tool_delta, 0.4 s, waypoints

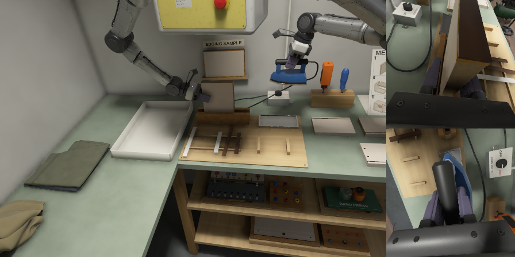R 348 481 1064, -34 94 7, 22 0 98, 25. L -6 637 1145, 92 34 -21, -22 0 -98, 34. Base. Camera 778, -7 58 81, 99 13 0

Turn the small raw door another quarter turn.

R500500498500500500475 L500500500500500500466 B500500500
